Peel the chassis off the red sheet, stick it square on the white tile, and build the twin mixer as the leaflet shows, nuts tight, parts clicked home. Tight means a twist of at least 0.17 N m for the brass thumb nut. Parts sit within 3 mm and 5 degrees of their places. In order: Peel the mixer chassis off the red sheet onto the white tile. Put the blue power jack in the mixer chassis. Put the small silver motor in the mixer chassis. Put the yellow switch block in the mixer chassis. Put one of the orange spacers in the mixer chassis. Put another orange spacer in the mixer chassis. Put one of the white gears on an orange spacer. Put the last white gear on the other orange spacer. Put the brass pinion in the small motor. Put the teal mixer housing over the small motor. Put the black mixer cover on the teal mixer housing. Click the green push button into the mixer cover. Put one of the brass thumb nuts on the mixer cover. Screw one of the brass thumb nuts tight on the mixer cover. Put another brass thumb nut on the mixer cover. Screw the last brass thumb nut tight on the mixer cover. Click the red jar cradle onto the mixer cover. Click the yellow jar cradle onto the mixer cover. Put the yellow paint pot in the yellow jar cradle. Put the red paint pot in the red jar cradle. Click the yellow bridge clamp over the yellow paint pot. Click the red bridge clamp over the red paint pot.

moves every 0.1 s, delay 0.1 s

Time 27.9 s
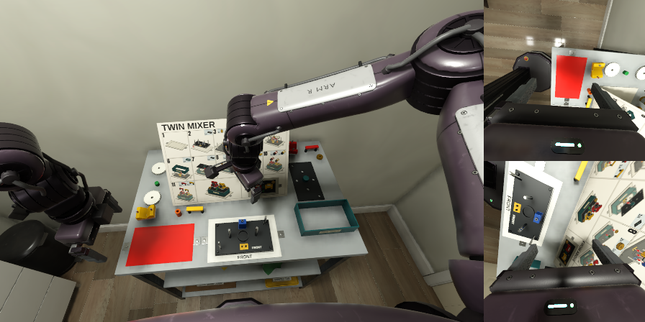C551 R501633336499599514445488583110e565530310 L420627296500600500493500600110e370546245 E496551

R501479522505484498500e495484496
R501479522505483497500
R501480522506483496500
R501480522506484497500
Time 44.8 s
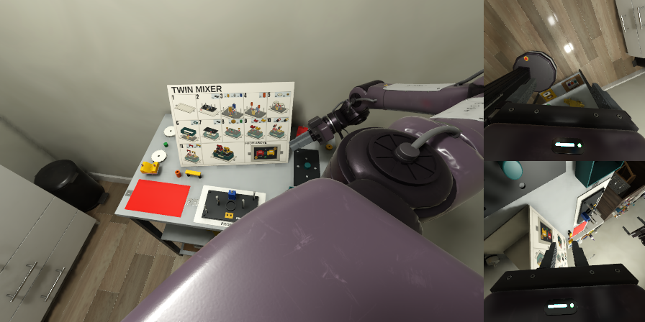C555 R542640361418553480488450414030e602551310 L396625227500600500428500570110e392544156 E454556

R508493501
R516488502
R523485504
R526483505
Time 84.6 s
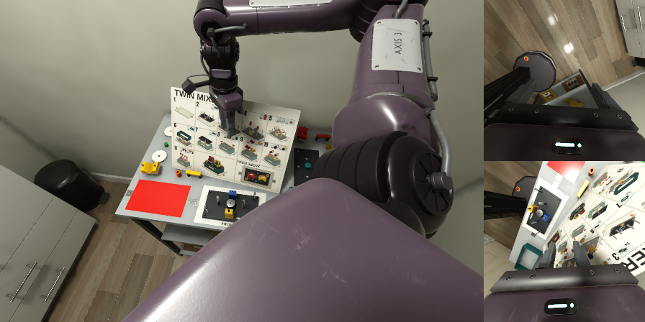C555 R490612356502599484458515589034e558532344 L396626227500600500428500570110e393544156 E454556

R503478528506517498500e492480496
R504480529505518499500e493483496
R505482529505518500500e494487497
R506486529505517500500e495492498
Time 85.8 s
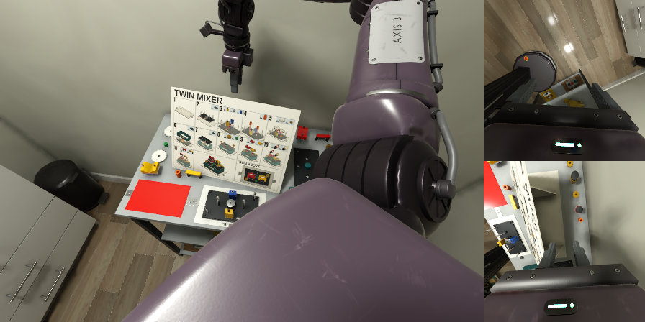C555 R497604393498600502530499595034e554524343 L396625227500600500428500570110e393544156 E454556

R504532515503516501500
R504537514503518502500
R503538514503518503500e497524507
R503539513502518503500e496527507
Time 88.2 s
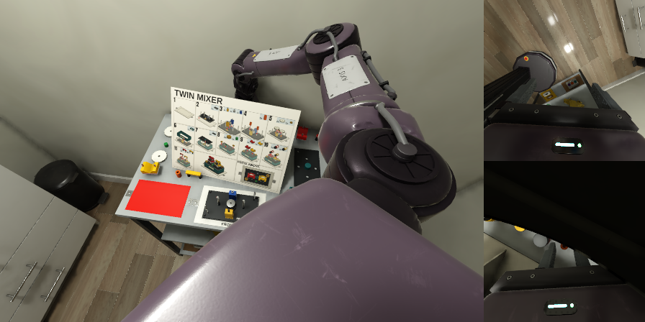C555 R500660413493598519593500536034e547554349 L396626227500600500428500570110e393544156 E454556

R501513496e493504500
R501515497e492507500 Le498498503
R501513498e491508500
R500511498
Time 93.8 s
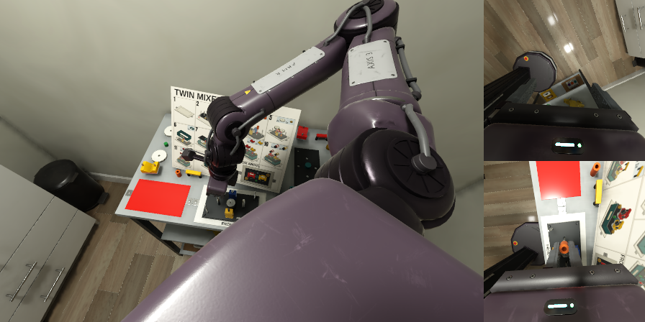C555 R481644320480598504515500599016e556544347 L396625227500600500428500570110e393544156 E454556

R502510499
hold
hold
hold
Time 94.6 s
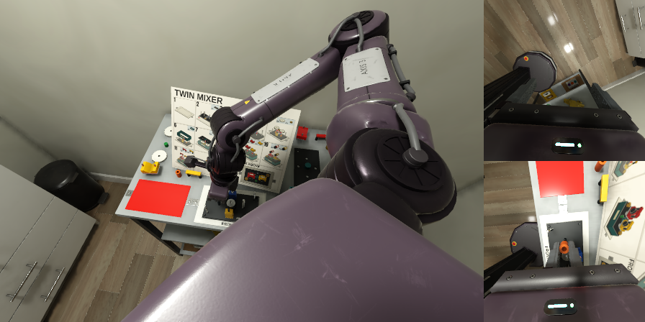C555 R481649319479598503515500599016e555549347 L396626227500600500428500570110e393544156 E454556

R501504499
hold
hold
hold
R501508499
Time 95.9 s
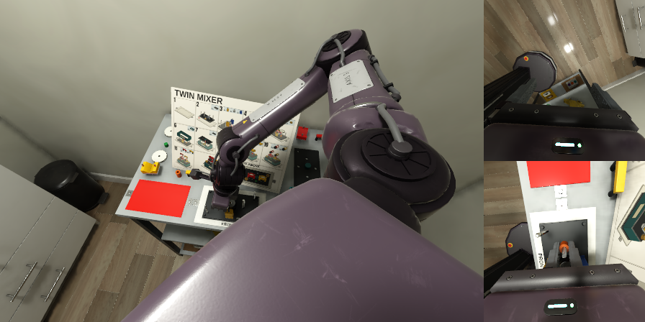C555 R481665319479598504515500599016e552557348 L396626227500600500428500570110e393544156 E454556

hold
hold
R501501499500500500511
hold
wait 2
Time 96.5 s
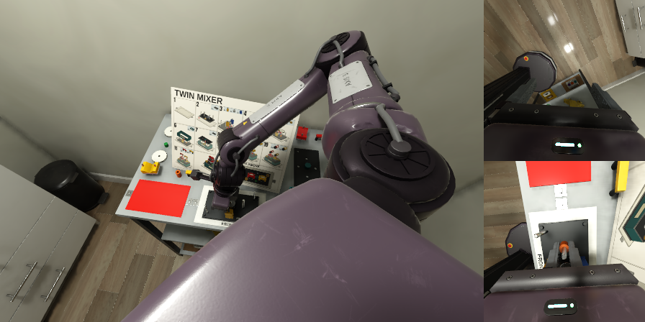C555 R481666320479598503515500599016e552557348 L396626227500600500428500570110e393544156 E454556

R500501500
hold
hold
hold
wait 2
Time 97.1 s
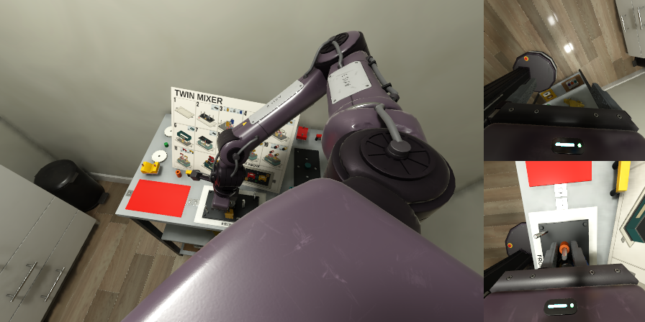C555 R481666320479598503515500599027e552557348 L396626227500600500428500570110e393544156 E454556

hold
R501500500
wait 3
R501487500
R501473500500500500505
R501461499
R498457501500499499500
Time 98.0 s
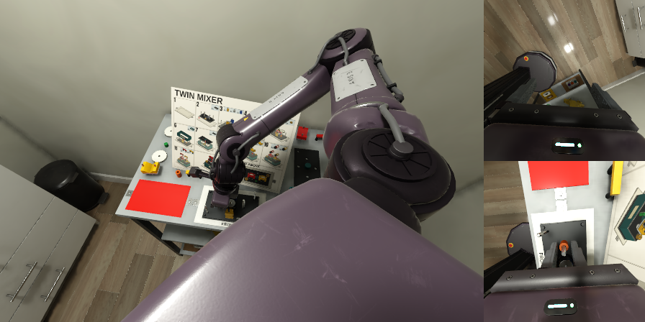C555 R481660320479598503515500599027e554555347 L396626227500600500428500570110e393544156 E454556

R489467509501494498500e490483502
R479483517502488496500
R472498521502485495500
R470507522502483495500
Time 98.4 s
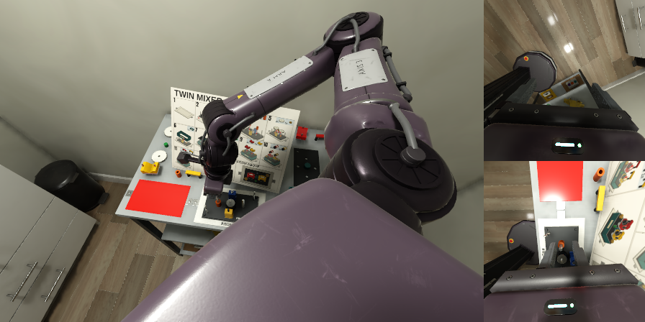C555 R476647324481598503506498600032e551549349 L396626228500600500428500570110e392544157 E454556

R471511522502483495500
R472512522502483495500
R472512522502483496500e459501499
R472512522501484496500e459501497
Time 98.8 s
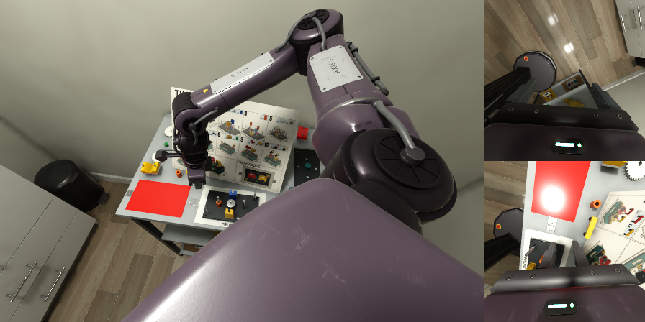C555 R461652335490599501476496597032e530549350 L397626227500600500428500570110e393544156 E454556

R471512523501484496500e458503494
R472512522501484496500e458503491
R475511520501485496500
R479509518501487497500
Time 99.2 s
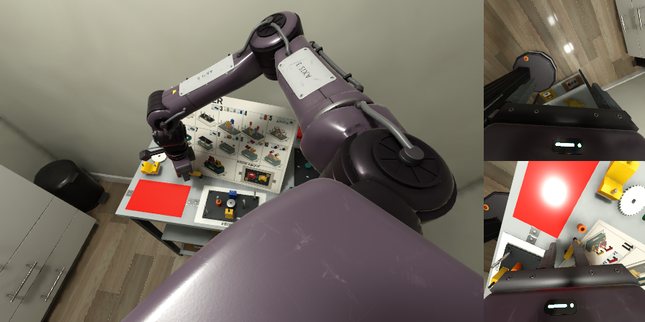C555 R450657344496600501455498589032e517549347 L397626227500600500428500570110e393544156 E454556

R484507513500490498500
R490504509500493499500
R496502504
R500500501
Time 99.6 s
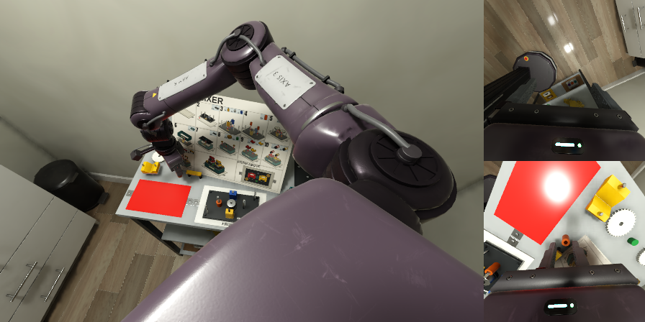C555 R442661350500600500441500581032e506552343 L397626227500600500428500570110e394544156 E454556

R502499500500500500500
hold
R501501500
R502509499
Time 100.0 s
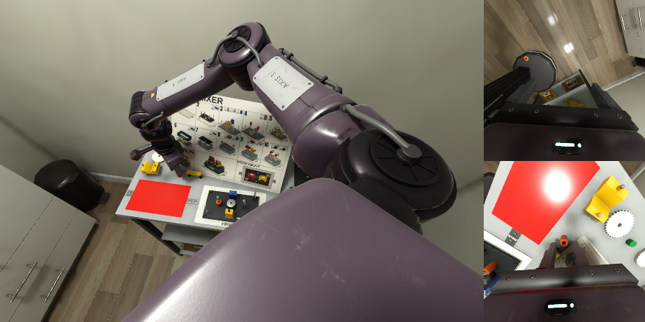C555 R442661351500600500441500581032e505552343 L397626227500600500428500570110e394544156 E454556

R502517499
R502518500
R502514499
R501507499
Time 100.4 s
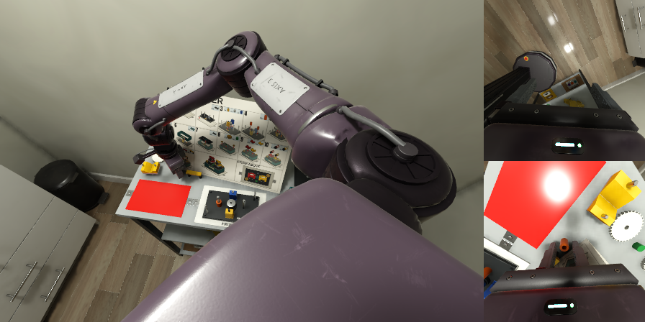C555 R442667350500600500441500581032e504556342 L397626227500600500428500570110e394544156 E454556

hold
hold
R502499500500500500468
hold
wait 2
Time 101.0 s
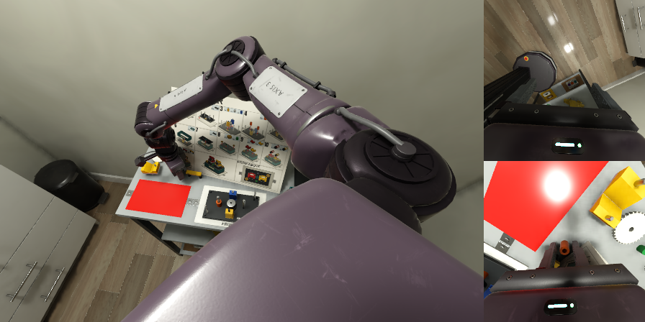C555 R442669350500600500441500581032e503557342 L397626227500600500428500570110e394544156 E454556

hold
hold
hold
hold
R501486500
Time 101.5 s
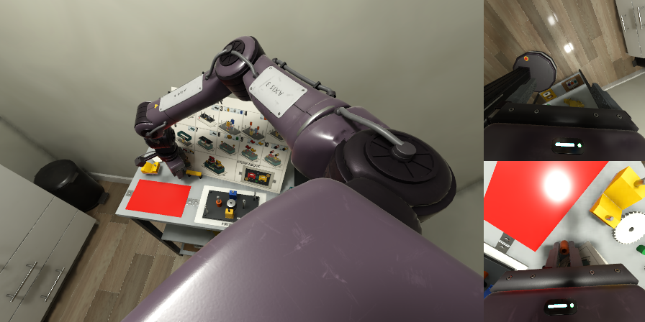C555 R442669350500600500441500581016e503557342 L397626227500600500428500570110e394544156 E454556

R504472499
R514464497
R527464494e528475512
R538468491e536475512
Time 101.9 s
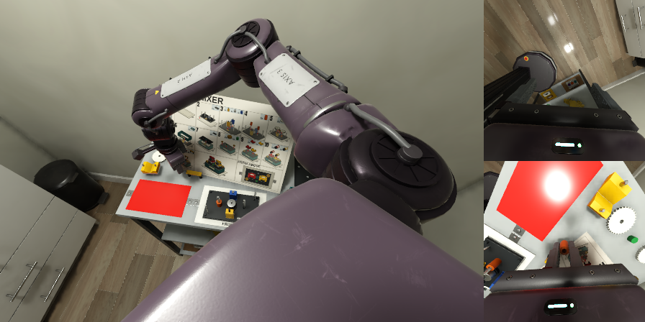C555 R446657349500600501441499581016e509551344 L397626227500600500428500570110e394544156 E454556

R545473489
R547475488
R547476488
R547476488
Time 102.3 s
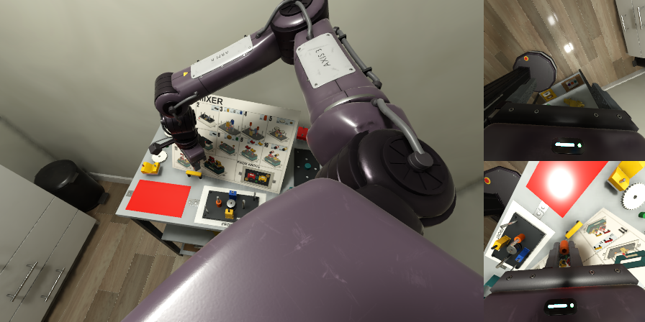C555 R464645344499600501441499581016e528542349 L397626227500600500428500570110e393544156 E454556

R547476488
R546476489
R545476489
R542478489
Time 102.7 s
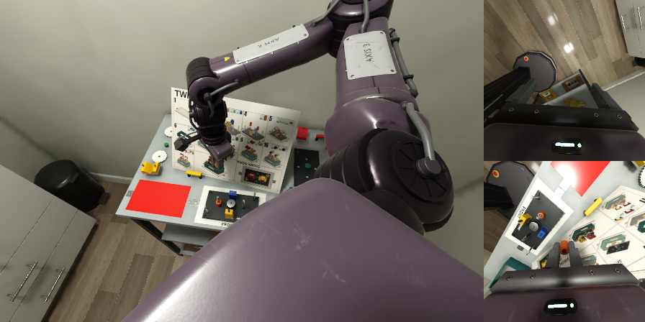C555 R484634339499600501441499581016e550539348 L396626227500600500428500570110e393544156 E454556

R537481490
R528486493
R519490495
R509495497
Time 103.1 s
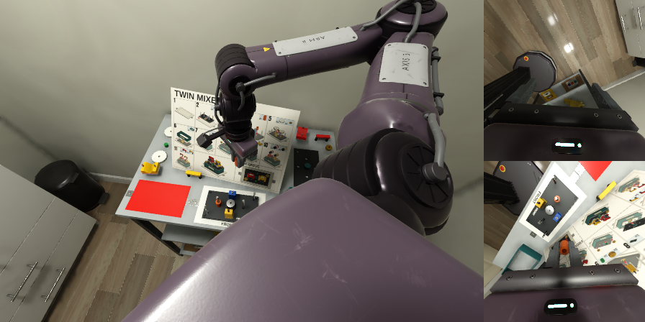C555 R498627336500600500441499581016e568542342 L396626227500600500428500570110e393544156 E454556

R503498499
hold
hold
hold
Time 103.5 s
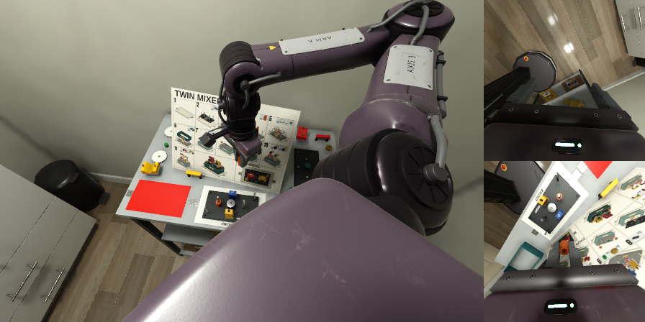C555 R500626335500600500441500581016e571542341 L396626227500600500428500570110e393544156 E454556

B500502496
B501504490
R500500499 B502507482
B503510475
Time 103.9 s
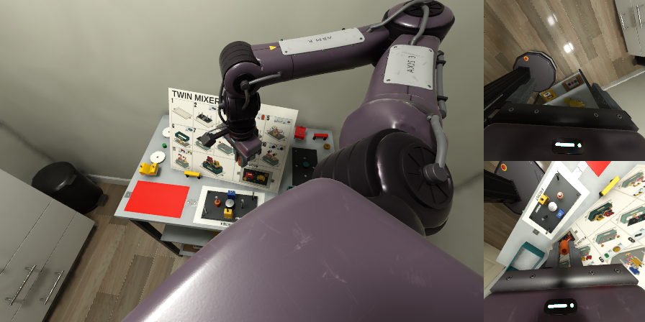C555 R500626335500600500441500581016e570542342 L396626227500600500428500570110e393544155 E454556

B503513468
B504516462
B505518455
B506520449
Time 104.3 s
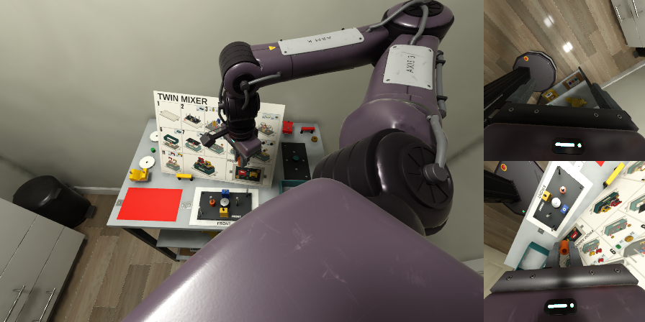C555 R500626335500600500441500581016e569542343 L396626227500600500428500570110e395544155 E454556

B506523444
B507525439
B508526434
B509528430
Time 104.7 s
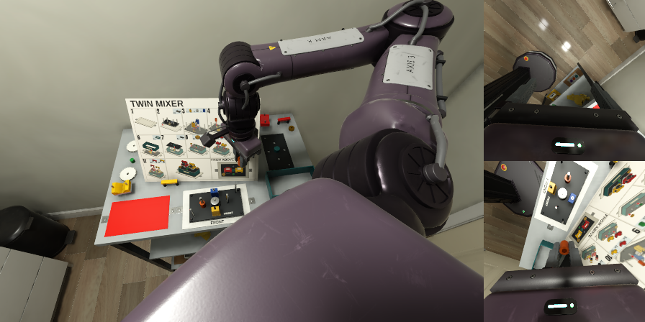C555 R500626335500600500441500581016e569542344 L396626227500600500428500570110e396544154 E454556

B509529427
B509530424
B510531421
B510533419
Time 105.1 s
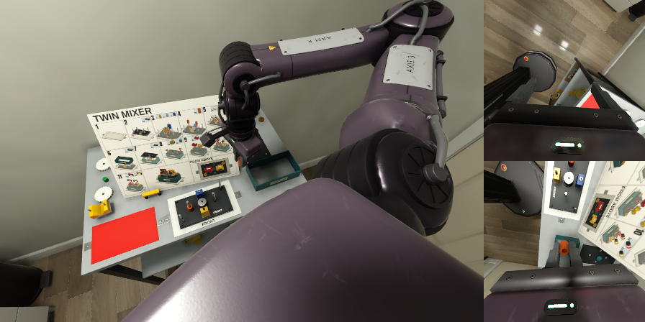C555 R500626335500600500441500581016e568542344 L396626227500600500428500570110e396544154 E454556

B510533419
B510532418
B510532418
B510532419
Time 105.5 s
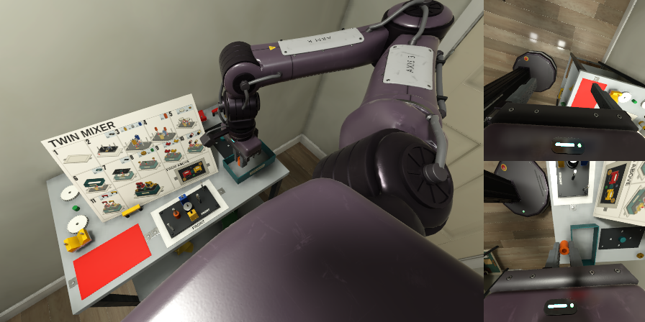C555 R500626336500600500441500581016e569542345 L396626228500600500428500570110e397544154 E454556

B510532421
B510531424
B509530426
B509528429
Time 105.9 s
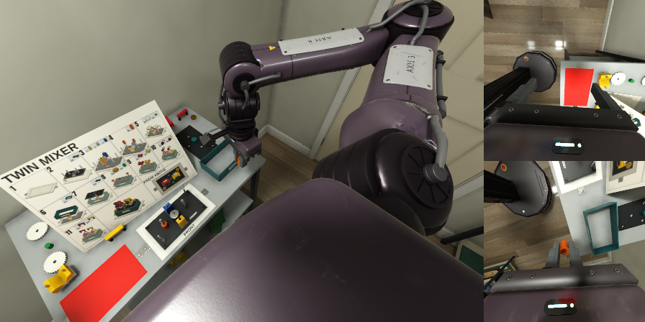C555 R500626336500600500441500581016e569542344 L396626227500600500428500570110e396544154 E454556

B508526433
B507524438
B506523443
B506521448
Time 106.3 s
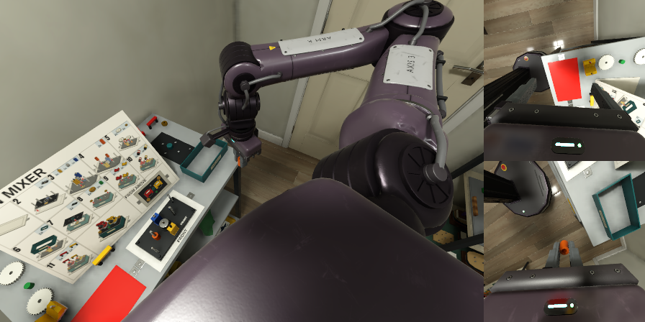C555 R500626335500600500441500581016e569542343 L396626227500600500428500570110e396544154 E454556

B505519454
B505516460
B504513466
B503511473
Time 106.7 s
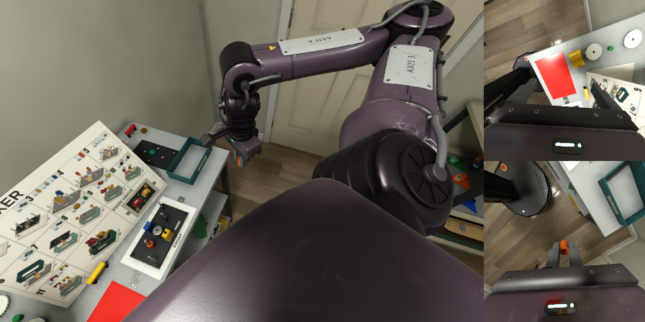C555 R500626336500600500441500581016e570542343 L396626227500600500428500570110e395544155 E454556

B502508481
B501505488
hold
hold
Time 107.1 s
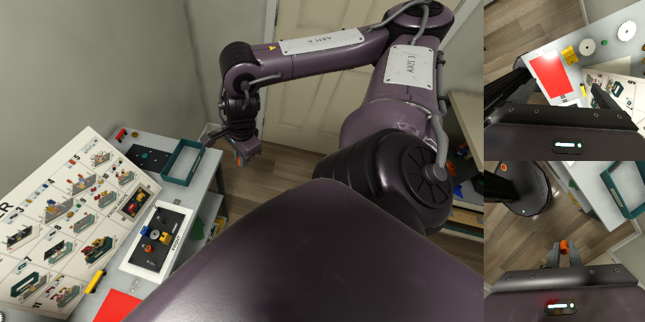C555 R500626335500600500441500581016e571542341 L396626227500600500428500570110e393544156 E454556

hold
hold
hold
hold
hold
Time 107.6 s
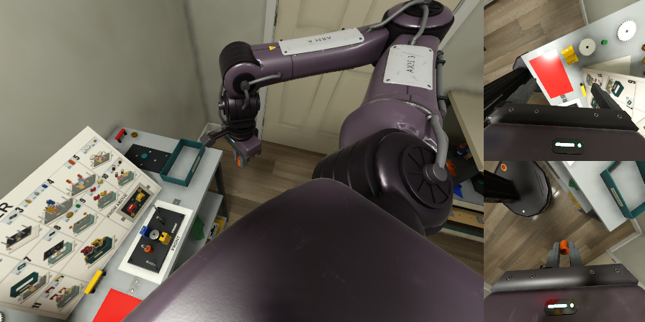C555 R500626335500600500441500581016e571542341 L396626227500600500428500570110e393544156 E454556

hold
E506500
E526500
E557500
E591500
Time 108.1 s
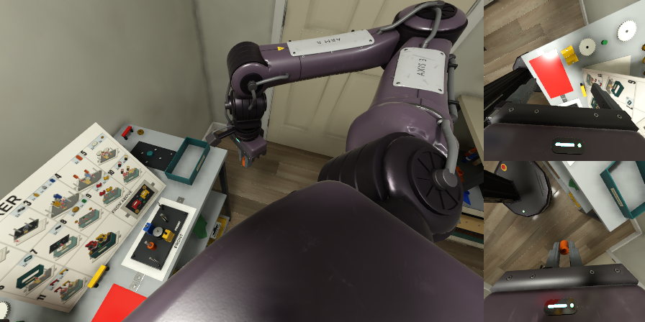C555 R506626335500600500446500584016e577542337 L396626234500600500433500574110e388544163 E457556

E617500
E632500
E632500
E619500
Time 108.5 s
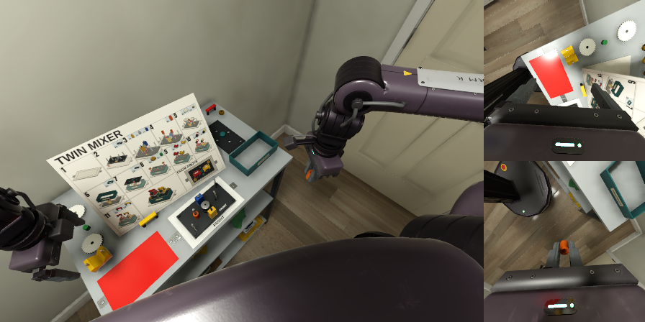C555 R555626319500600500493500600016e618542286 L410626283500600500477500597110e369544225 E486556

E593500
E557500
hold
hold
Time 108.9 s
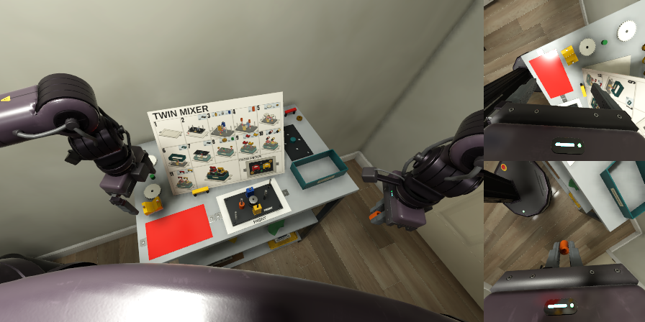C555 R584626292500600500531500595016e630542238 L436626313500600500515500599110e376544274 E508556

hold
hold
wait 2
R489502505500497500500
R476506511500493500500
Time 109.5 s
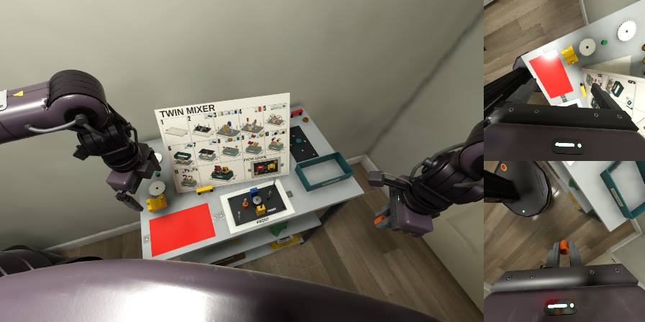C555 R585626290500600500533500595016e630542235 L437626314500600500517500599110e377544277 E509556

R465509517500490500500
R459510521500488500500
R456511523501487500500e474492556
R455511522501487501500e471495552
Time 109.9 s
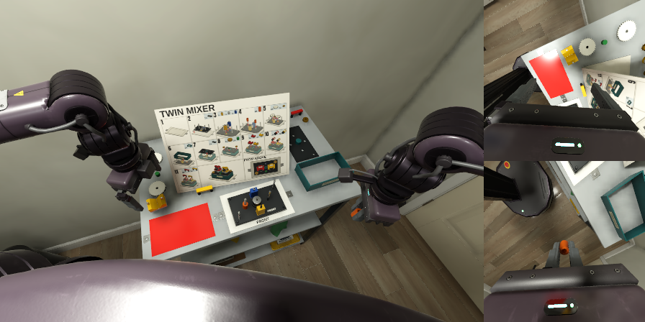C555 R571630298501600500519500598016e625539254 L437626314499600500517500599110e377544277 E509556

R455511521501487501500e467500549
R455511521500487500500e465501546
R456511522500487500500e462504542
R456511523501487501500e461505536
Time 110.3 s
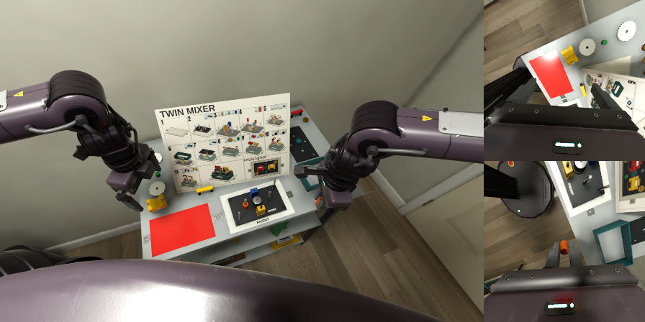C556 R551635308501600500499500600016e611538276 L437626314499600500517500599110e377544276 E509556

R456511523501487501500
R458511521501487500500
R462512519501488500500
R469515515500491500500
